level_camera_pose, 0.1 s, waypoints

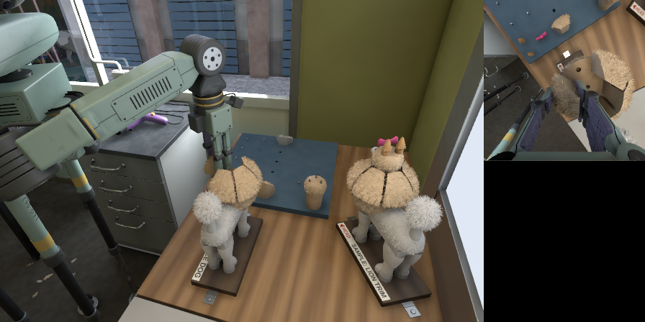R -85 409 586, 0 100 0, 66 0 -75, 35. Base. Camera 631, -4 57 82, 100 7 0
R479602396500600500566500425035 B500500500

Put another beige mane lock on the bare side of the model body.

R479604396500600500566500425031 B501500500
